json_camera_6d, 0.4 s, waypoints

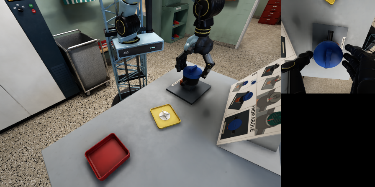R 270 -122 670, 6 74 67, -72 -44 55, 99, tips 0 -61 176, 30 61 178, 0 61 178, -30 61 178. Camera 505, -6 -74 -67
{"arm": {"position": [0.270, -0.122, 0.670], "rotation": [-0.695, 0.514, -0.502, -0.716, -0.436, 0.545], "gripper": 0.099, "thumb": [0.000, -0.061, 0.176], "index": [0.030, 0.061, 0.178], "middle": [0.000, 0.061, 0.178], "ring": [-0.030, 0.061, 0.178]}}

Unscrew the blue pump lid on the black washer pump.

{"arm": {"position": [0.270, -0.123, 0.670], "rotation": [-0.695, 0.514, -0.503, -0.716, -0.435, 0.546], "gripper": 0.076, "thumb": [0.000, -0.058, 0.176], "index": [0.030, 0.052, 0.178], "middle": [0.000, 0.052, 0.178], "ring": [-0.030, 0.052, 0.178]}}
